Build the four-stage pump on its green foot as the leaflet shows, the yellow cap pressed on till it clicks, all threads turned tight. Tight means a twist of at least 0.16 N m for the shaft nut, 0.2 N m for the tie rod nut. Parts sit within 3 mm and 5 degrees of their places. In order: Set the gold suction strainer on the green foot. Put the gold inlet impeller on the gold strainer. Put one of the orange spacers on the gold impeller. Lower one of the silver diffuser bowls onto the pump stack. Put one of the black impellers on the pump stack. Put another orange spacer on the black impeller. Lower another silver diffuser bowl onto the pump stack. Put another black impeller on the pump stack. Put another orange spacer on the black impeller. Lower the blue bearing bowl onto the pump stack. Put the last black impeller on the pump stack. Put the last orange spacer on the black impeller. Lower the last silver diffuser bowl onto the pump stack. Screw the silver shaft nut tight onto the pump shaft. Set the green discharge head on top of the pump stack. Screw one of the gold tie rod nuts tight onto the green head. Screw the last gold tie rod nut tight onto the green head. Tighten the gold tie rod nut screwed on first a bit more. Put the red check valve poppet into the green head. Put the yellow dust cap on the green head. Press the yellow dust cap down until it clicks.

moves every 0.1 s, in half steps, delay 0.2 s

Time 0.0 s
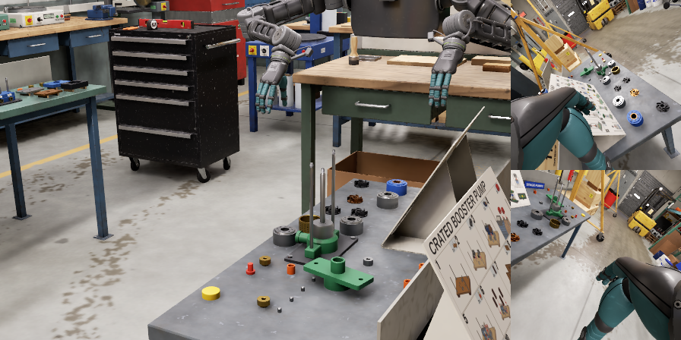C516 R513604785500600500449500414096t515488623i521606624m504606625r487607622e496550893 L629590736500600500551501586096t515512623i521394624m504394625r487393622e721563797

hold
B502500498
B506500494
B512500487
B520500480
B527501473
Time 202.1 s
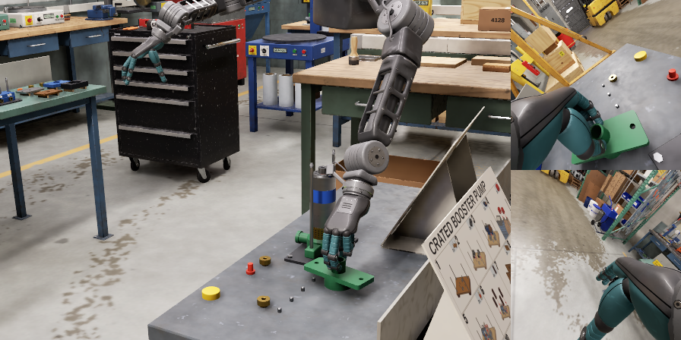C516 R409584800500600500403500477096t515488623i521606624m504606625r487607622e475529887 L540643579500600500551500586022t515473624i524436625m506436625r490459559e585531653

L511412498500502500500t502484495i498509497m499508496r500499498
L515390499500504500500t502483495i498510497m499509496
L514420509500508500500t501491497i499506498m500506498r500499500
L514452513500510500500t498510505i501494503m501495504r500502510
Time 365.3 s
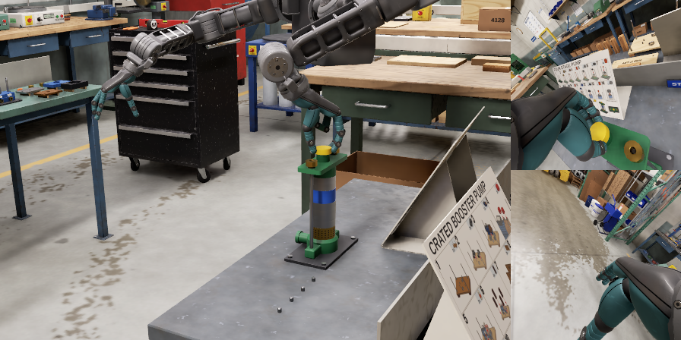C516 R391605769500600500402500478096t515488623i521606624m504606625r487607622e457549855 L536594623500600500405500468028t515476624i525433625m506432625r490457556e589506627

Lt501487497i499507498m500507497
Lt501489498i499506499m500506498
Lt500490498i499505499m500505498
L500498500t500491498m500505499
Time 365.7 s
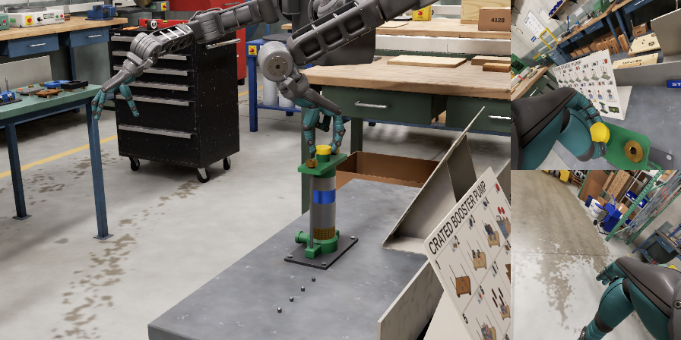C516 R391605769500600500402500478096t515488623i521606624m504606625r487607622e457549855 L536593623500600500405500468030t514477624i525432625m506432625r490457556e589506627

L500486500i499504499m500504499
L500474500502500498500t500491499
L500478500t500492499
hold
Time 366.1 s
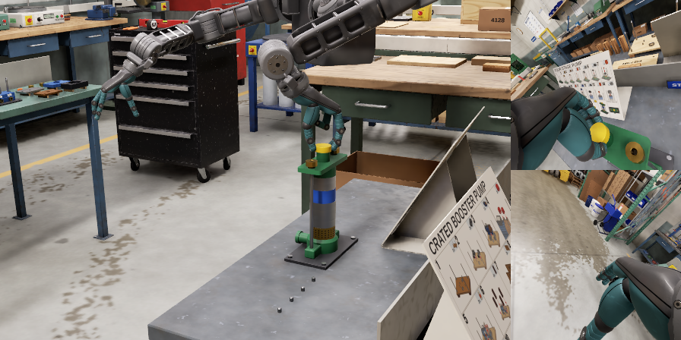C516 R391605769500600500402500478096t515488623i521606624m504606625r487607622e457549855 L536592623500600500405500468030t514477624i524432626m506432625r490457556e589506627

Lr500500501
hold
L500502500
L500510498i499503499
L500518498
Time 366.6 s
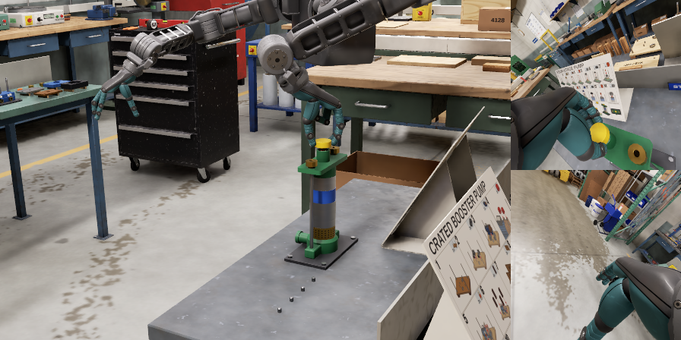C516 R391605769500600500402500478096t515488623i521606624m504606625r487607622e457549855 L536590623501600501405501468030t514477624i524432625m506432625r490457557e590505627

L502522498
L500518500
L500512500
hold
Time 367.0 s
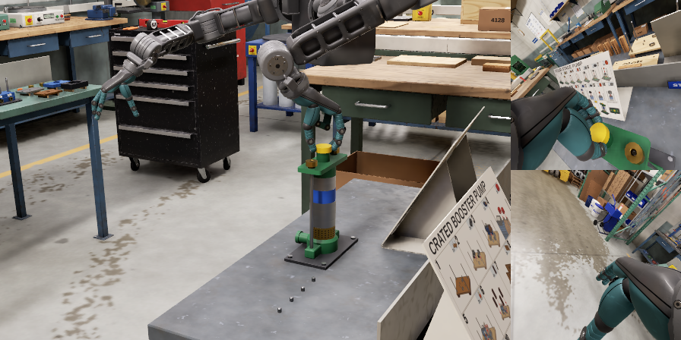C516 R391605769500600500402500478096t515488623i521606624m504606625r487607622e457549855 L536592622501600501405501468031t514477624i524432625m506432625r490457557e589506627

hold
Lt500494499i500503500m500503499
Lt500498500i500501500m500501500
Lt500501500i500499500m500499500
Lt500503500i500497500m500497500
Lt500505500i500495500m500495500
Lt501506500i500493500m500493500r500502504
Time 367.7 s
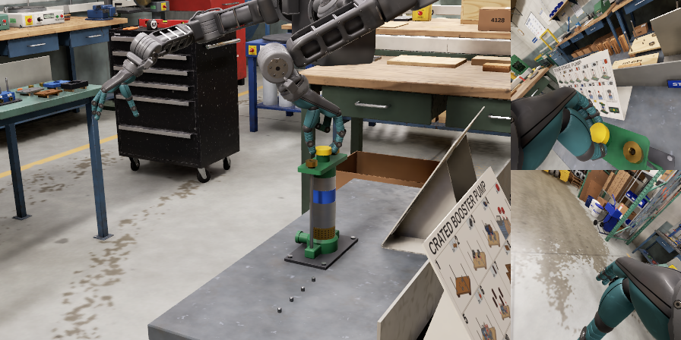C516 R391605769500600500402500478096t515488623i521606624m504606625r487607622e457549855 L536594622501600501405501468033t513479625i524431625m506431626r490457557e588506626

Lt501503500r500501505
Li499497500r500501505
L500498500t501499500r500501505
L500490500r500501504
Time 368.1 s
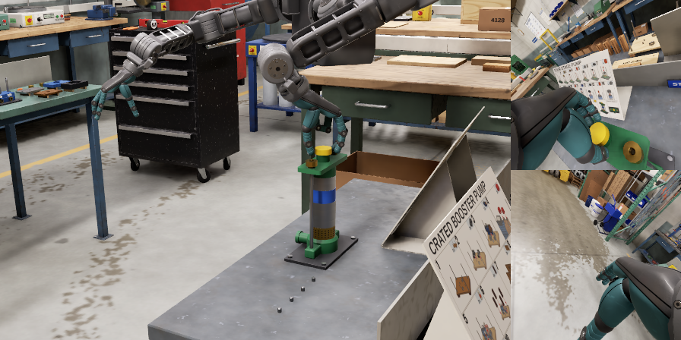C516 R391605769500600500402500478096t515488623i521606624m504606625r487607622e457549855 L536594622501600501405501468045t514484625i524425625m506424626r490459560e588506626

L498482502498500502500
L498478502
L498480500r500500501
hold
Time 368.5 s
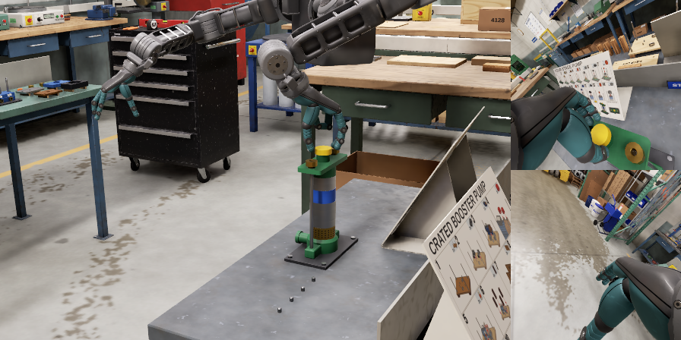C516 R391605769500600500402500478096t515488623i521606624m504606625r487607622e457549855 L536592623500600500405500468044t515483625i523424625m506423626r490460565e589505627

L500496500
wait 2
Lt500493500i500506500m500506500
Lt500487500i500512500m500512500
Lt500488500i500512500m500512500
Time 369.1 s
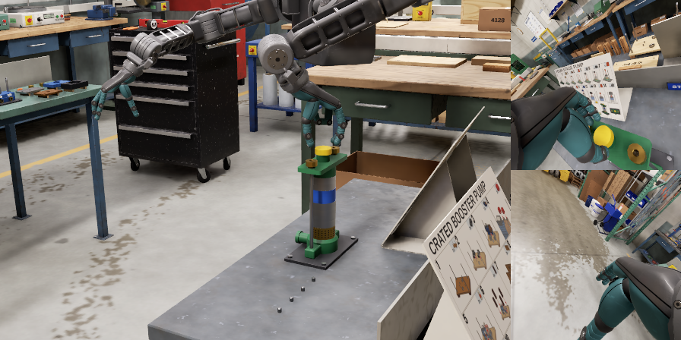C516 R391605769500600500402500478096t515488623i521606624m504606625r487607622e457549855 L536590623500600500405500468044t515483625i523424625m506423626r490460566e590504628

Lt500488500i500512500m500513500
Lt500496499i500503499m500503499
Lt501485495i499508497m500508496r500500498
Lt500496499i500503500m500503499r500500499
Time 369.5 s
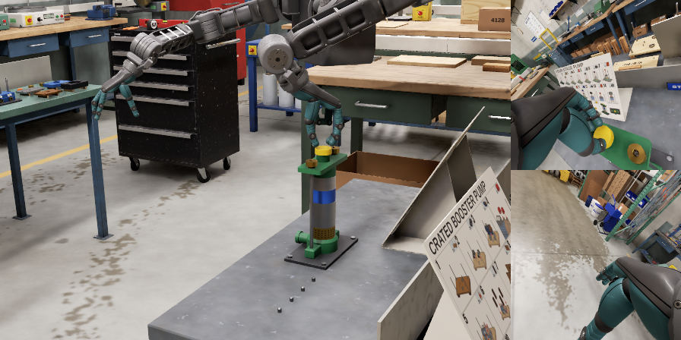C516 R391605769500600500402500478096t515488623i521606624m504606625r487607622e457549855 L536590623500600500405500468017t515469625i524437626m506437626r490460566e590504628

Lt502486495i499508498m500508497r500500498
Lt503479491i498512496m500511496r500500497
Lt500502501i500500501m500499501r500500501
Lt500503501i500500501m500498501r500499498
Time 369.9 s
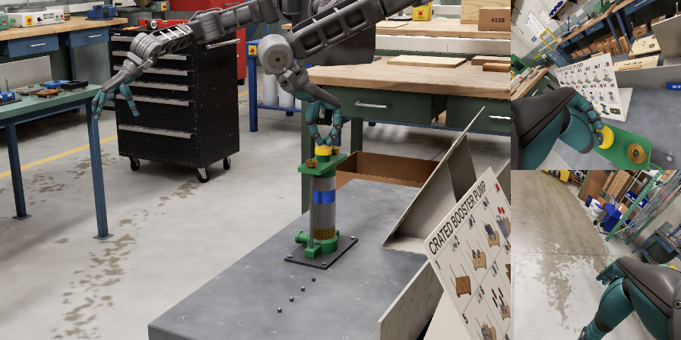C516 R391605769500600500402500478096t515488623i521606624m504606625r487607622e457549855 L536590623500600500405500468000t516459622i523444624m506444623r490460565e590504628

L500506500t499510504i501496501m500495503r500500503
L500512500t499508503
L500516500
L500516500
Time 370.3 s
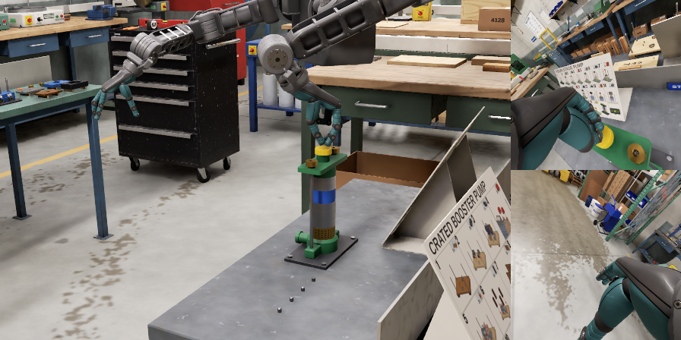C516 R391605769500600500402500478096t515488623i521606624m504606625r487607622e457549855 L536590623500600500405500468000t516459622i523445625m506444624r490459563e590505628

L500522500t500504501m500498501
L500526500t500505501
L500522500i501498501
L500514500t500506502i501497502
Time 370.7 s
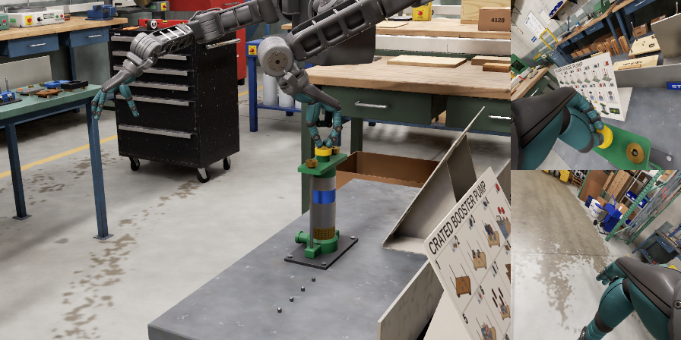C516 R391605768500600500402500478096t515488623i521606624m504606625r487607622e457549855 L536591622500600500405500468004t515462623i523443624m506443624r490460566e589505627

L500504500t501500501i500498501m500500501
L500492500t501493498i500501499m500503499r500500497
L500490500t502490497i499504499m500505498
Lt500504501i500499501m500498501r500500501e506504501
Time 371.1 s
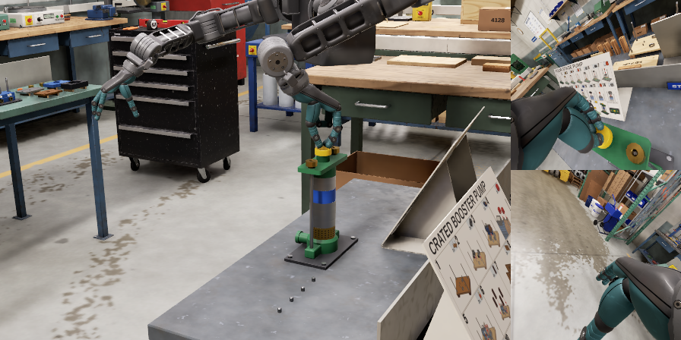C516 R391605768500600500402500478096t515488623i521606624m504606625r487607622e457549855 L536591622500600500405500468004t515462623i523444625m506443625r490460566e589505627

Li501497501
Lm500496501
Lt500508501i500494500m500494500
Lt500518500i500483500m500483500
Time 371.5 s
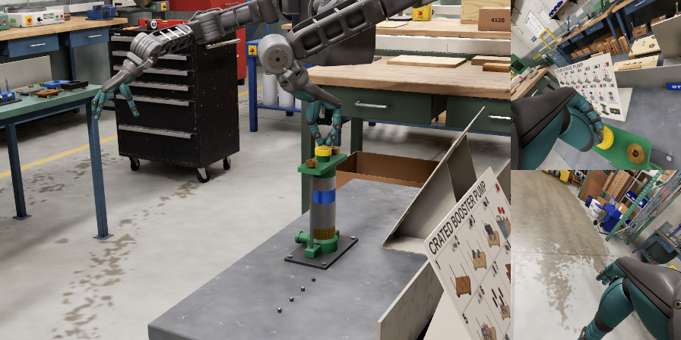C516 R391605769500600500402500478096t515488623i521606624m504606625r487607622e457549855 L536590622500600500405500468004t515462624i523443625m506443625r490460566e590505628

Lt500518500i500483500m500483500
hold
Lt500505500
hold
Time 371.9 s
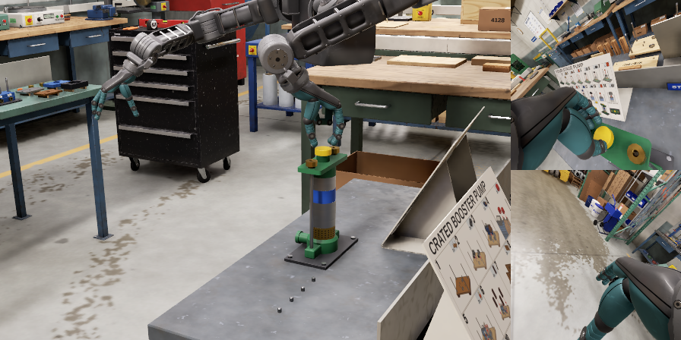C516 R391605769500600500402500478096t515488623i521606624m504606625r487607622e457549855 L536590622500600500405500468035t515478624i524428625m506428625r490460566e590505628

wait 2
L500502500
L500508500
L500516500
L500520500
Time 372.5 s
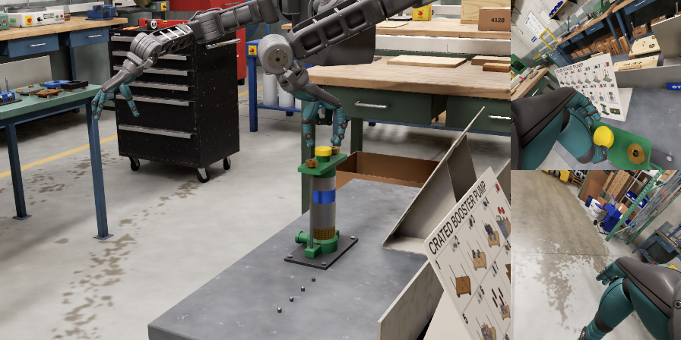C516 R391605769500600500402500478096t515488623i521606624m504606625r487607622e457549855 L536590622500600500405500468044t515483624i524424625m506424625r490460566e590505628

L500518500
L500512500
hold
L500500500
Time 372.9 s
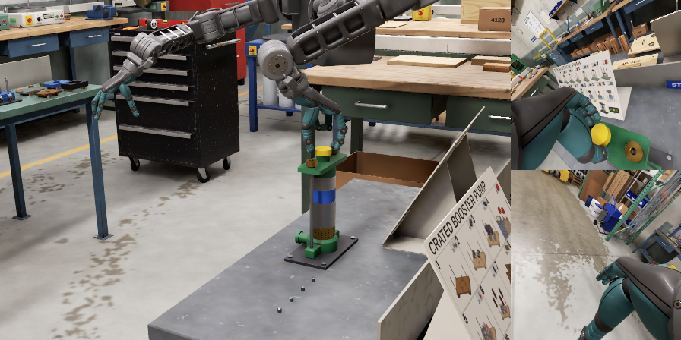C516 R391605769500600500402500478096t515488623i521606624m504606625r487607622e457549855 L536593622500600500405500468044t515483624i524424625m506424625r490460566e589506627

hold
Lt500493500i500504500m500505500
hold
Lt500494500i500504500m500505500
Lt500499500i500504500m500505500
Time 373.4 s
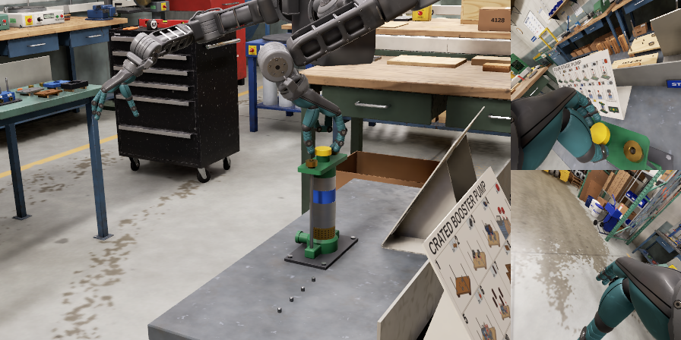C516 R391605769500600500402500478096t515488623i521606624m504606625r487607622e457549855 L536594622500600500405500468039t515480625i524426625m506426625r490460566e589506627

Lt500501500i500504500m500505500
Li500504500m501500500
Lt500498499i500499500m500501499
Lt501492499i500501500m500503499r500500499
Lt501488498i499503499m500505498r500500497
Li499505499
Lm500506498r500500497
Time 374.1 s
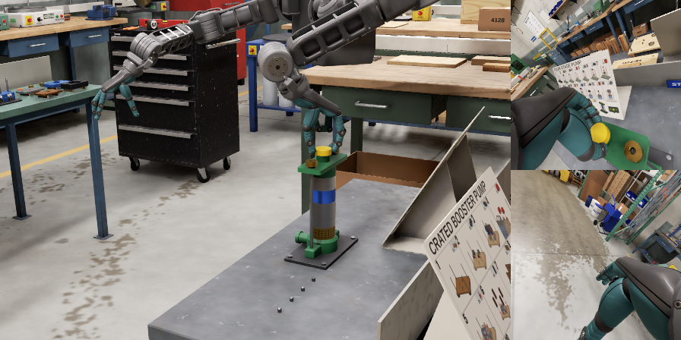C516 R391605769500600500402500478096t515488623i521606624m504606625r487607622e457549855 L536594622500600500405500468033t515478624i524430625m506430625r490460566e589506627

Lr500500497
hold
Lt501490498r500500497
hold
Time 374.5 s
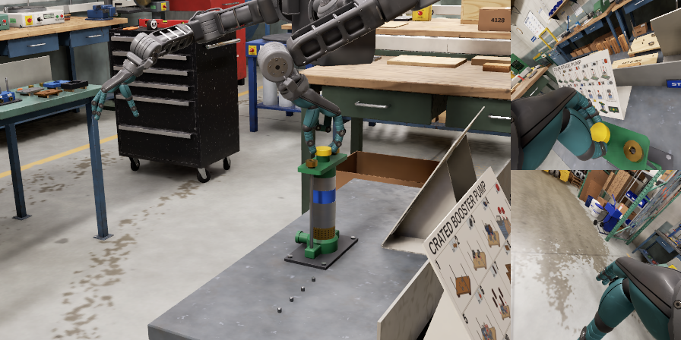C516 R391605769500600500402500478096t515488623i521606624m504606625r487607622e457549855 L536594622500600500405500468031t515476624i524431625m506431625r490460562e589506627

Lr500499497
Lt501491498m500505499r500499497
L500498500t501492498i500503499
Lr500499499
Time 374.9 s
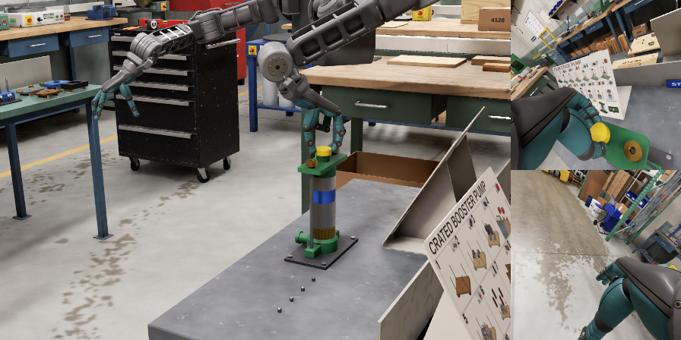C516 R391605769500600500402500478096t515488623i521606624m504606625r487607622e457549855 L536594622500600500405500468031t515476624i524431625m506431625r490459558e589506627

L500498500t500493499
Lr500499500
Lm499504499
L500498500
Lr500500501
L500498500t500495499i500502500m500503499
Lt500498500i500501500m500501500r500501500
L500496500t500501500i500499500m500499500r500500499
Lt500503500i500497500m500497500
L500494500t500505500i500495500m500495500
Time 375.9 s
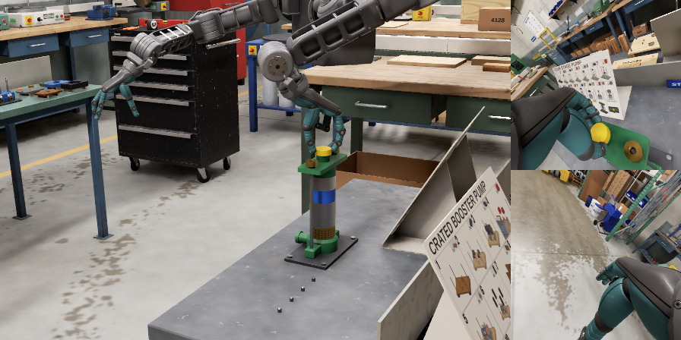C516 R391605769500600500402500478096t515488623i521606624m504606625r487607622e457549855 L536593623500600500405500468032t515477625i524430625m506430626r490458557e589506627

L500480500t500516499i500484500m500484499r500501504
L501462504t500524500i500476501m500476500r500502506
L502448517t500519500i500481500r500502506
L506442528r500501505
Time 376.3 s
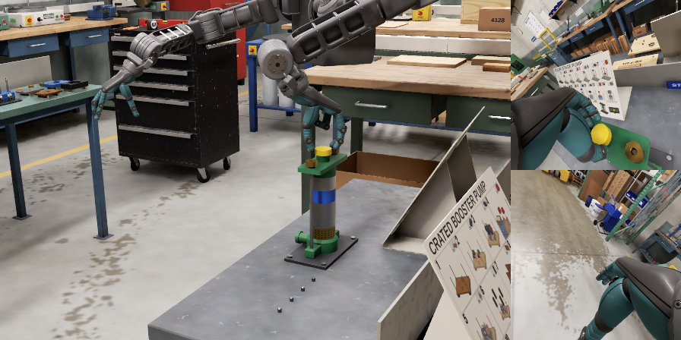C516 R391605769500600500402500478096t515488623i521606624m504606625r487607622e457549855 L536591623500600500405500468046t515484625i524423625m506423626r490458557e589505627

L509450535e516464522
L508466530r500500502e506458520
L504484519i499499500e499468512
Lr500500501
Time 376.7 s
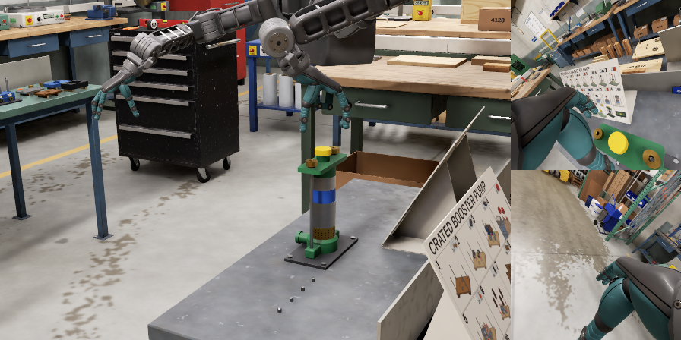C516 R391605769500600500402500478096t515488623i521606624m504606625r487607622e457549855 L537581627500600500405500468084t515503625i524404625m506404626r490460565e593500631

hold
L500500500
L502498498t500506500i500494500m500493500
L516496493t500509499m500490500
L534496487i500493499
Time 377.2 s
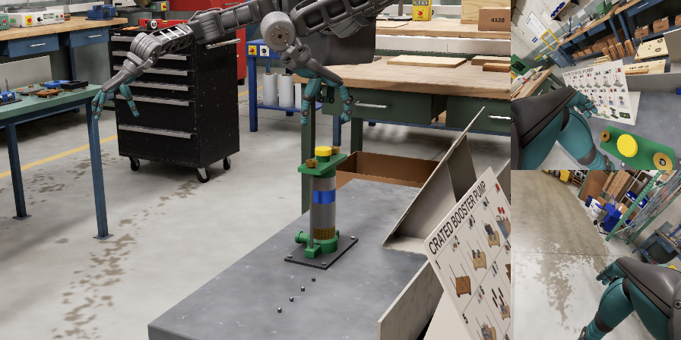C516 R391605769500600500402500478096t515488623i521606624m504606625r487607622e457549855 L538578630500600500405500468085t515503625i523403625m506404626r490460566e593496632

L555502481
L569506474
L567496474
L550476476
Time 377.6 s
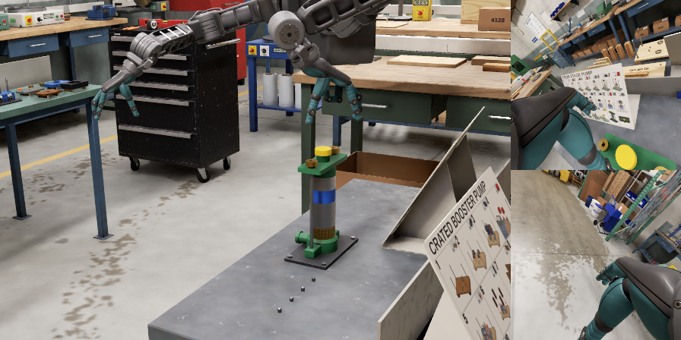C516 R391605769500600500402500478096t515488623i521606624m504606625r487607622e457549855 L544578627500600500405500468096t515512623i523396625m506394626r490460566e597493637

L527450479
L510432482e520488529
L503436484
L505452489
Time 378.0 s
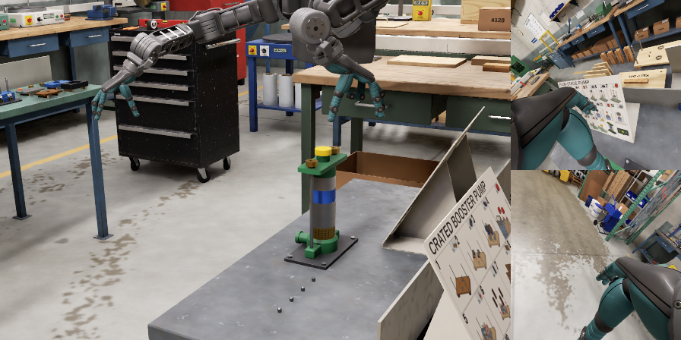C516 R391605769500600500402500478096t515488623i521606624m504606625r487607622e457549855 L554574622500600500405500468096t515512623i523396625m506394626r490460566e603487645

L503474495500500500500
hold
L500500500
hold
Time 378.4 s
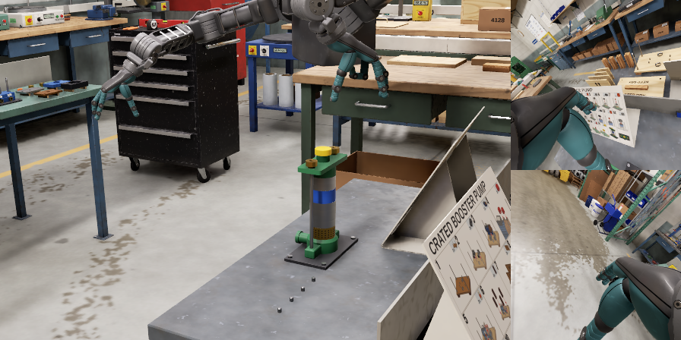C516 R391605769500600500402500478096t515488623i521606624m504606625r487607622e457549855 L555563620500600500405500468096t515512623i523396625m506394626r490460566e605486649

hold
hold
hold
hold
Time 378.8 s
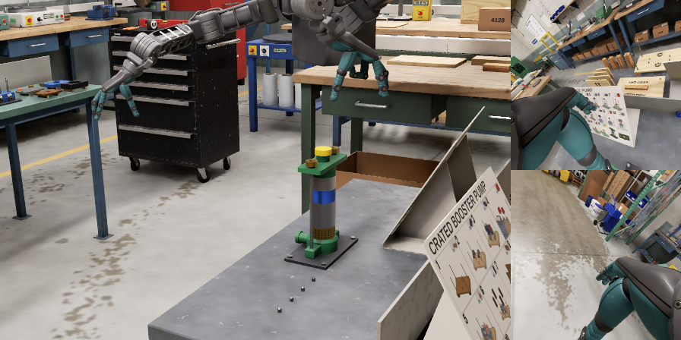C516 R391605769500600500402500478096t515488623i521606624m504606625r487607622e457549855 L555563620500600500405500468096t515512623i523396625m506394626r490460566e605486649

hold
hold
hold
